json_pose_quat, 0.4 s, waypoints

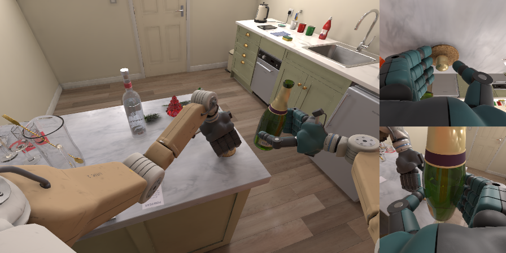R 731 14 171, 28 92 -26, 96 -28 6, 82, tips 0 -55 180, 43 52 184, 14 52 184, -14 52 184, -43 52 184. L 689 182 49, 30 -27 -92, 68 73 1, 51, tips 0 40 180, 43 -37 183, 14 -37 183, -14 -37 183, -43 -37 183. Camera 101 40 655, 67 35 -66, 47 -89 0
{"right": {"position": [0.731, 0.014, 0.171], "rotation": [0.345, -0.624, -0.491, -0.499], "gripper": 0.082, "thumb": [0.000, -0.055, 0.180], "index": [0.043, 0.052, 0.184], "middle": [0.014, 0.052, 0.184], "ring": [-0.014, 0.052, 0.184], "little": [-0.043, 0.052, 0.184]}, "left": {"position": [0.689, 0.182, 0.049], "rotation": [0.193, 0.358, 0.911, -0.071], "gripper": 0.051, "thumb": [0.000, 0.040, 0.180], "index": [0.043, -0.037, 0.183], "middle": [0.014, -0.037, 0.183], "ring": [-0.014, -0.037, 0.183], "little": [-0.043, -0.037, 0.183]}}

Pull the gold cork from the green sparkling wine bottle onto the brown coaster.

{"right": {"position": [0.731, 0.014, 0.174], "rotation": [0.346, -0.624, -0.491, -0.500], "gripper": 0.067, "thumb": [0.000, -0.026, 0.175], "index": [0.043, 0.040, 0.183], "middle": [0.014, 0.038, 0.183], "ring": [-0.014, 0.040, 0.183], "little": [-0.043, 0.040, 0.183]}, "left": {"position": [0.690, 0.182, 0.085], "rotation": [0.194, 0.357, 0.911, -0.072], "gripper": 0.057, "thumb": [0.000, 0.043, 0.180], "index": [0.043, -0.040, 0.183], "middle": [0.014, -0.040, 0.183], "ring": [-0.014, -0.040, 0.183], "little": [-0.043, -0.040, 0.183]}}
